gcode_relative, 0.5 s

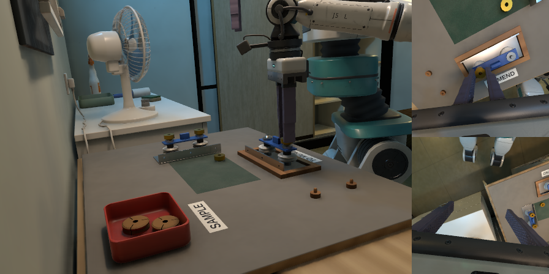R 372 8 353, 0 0 -100, 0 100 0, 128. L 246 464 86, 0 0 -100, 21 -98 0, 25. Base. Camera 295 1189 273, 17 -95 -24, -98 -16 -8

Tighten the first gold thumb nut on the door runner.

T2 G91 G1 X0.0 Y0.0 Z0.0 A0.0 B0.0 C-1.2 S35.0
